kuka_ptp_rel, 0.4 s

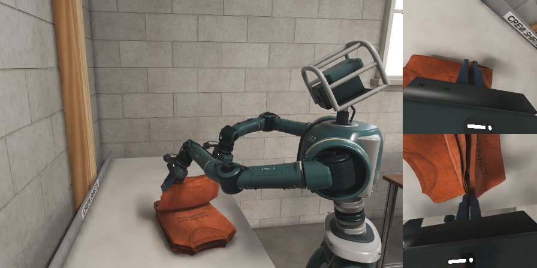R joints 94 27 -93 99 76 -84 31, 509 -79 1046, 29 -2 -96, 64 -74 21, 5. L joints 76 4 -70 52 36 -83 91, 687 79 1022, 52 22 -83, 66 -72 22, 8. Torso joints 463. Base. Camera 124 1079 1527, 36 -90 -23, -93 -37 0

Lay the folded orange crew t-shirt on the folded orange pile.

R: PTP_REL {A1 -0.10, A2 -2.42, A3 -1.78, A4 3.05, A5 -3.55, A6 -1.65, A7 5.34}
R: GRIP(0.0)
L: PTP_REL {A1 -3.15, A2 5.87, A3 0.56, A4 10.50, A5 -1.39, A6 -0.09, A7 4.25}
L: GRIP(7.2)
